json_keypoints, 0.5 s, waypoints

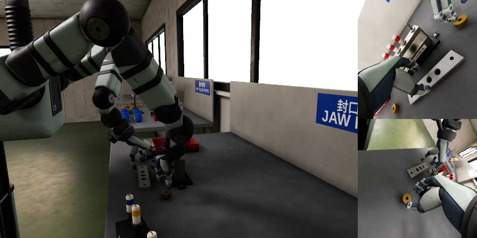R 436 -176 913, 1 1 -100, -17 98 1, 34, tips 13 16 105, 20 63 106, 6 63 105, -8 34 55. L 389 -1 905, 0 1 -100, -100 1 0, 49, tips 13 -9 105, 20 -70 106, 5 -70 105, -8 -34 55. Base. Camera 320 -897 1231, 21 96 -18, 97 -22 -3
{"right": {"points": [434.4, -176.9, 1033.2, 440.5, -202.8, 913.1, 431.1, -149.2, 913.4], "thumb": [12.9, 15.8, 104.8], "index": [19.9, 63.0, 105.9], "middle": [5.6, 62.5, 105.4], "ring": [-8.2, 33.6, 55.2]}, "left": {"points": [389.4, -2.4, 1024.8, 354.8, -0.4, 904.9, 423.6, -1.3, 904.7], "thumb": [12.6, -8.6, 104.8], "index": [19.6, -69.7, 105.7], "middle": [4.8, -70.3, 105.3], "ring": [-8.1, -33.7, 55.2]}, "base": [0.0, 0.0, 0.000]}

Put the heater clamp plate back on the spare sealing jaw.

{"right": {"points": [434.1, -175.0, 1033.8, 440.2, -201.0, 913.6, 430.8, -147.4, 913.9], "thumb": [13.0, 15.5, 104.7], "index": [19.9, 63.1, 105.8], "middle": [5.6, 62.4, 105.4], "ring": [-8.2, 33.6, 54.8]}, "left": {"points": [386.5, -0.8, 991.3, 353.9, 3.0, 870.8, 423.1, -0.4, 871.9], "thumb": [12.4, -7.7, 104.8], "index": [19.5, -69.9, 105.7], "middle": [4.8, -69.3, 105.3], "ring": [-8.1, -33.7, 55.3]}, "base": [0.0, -0.1, 0.000]}
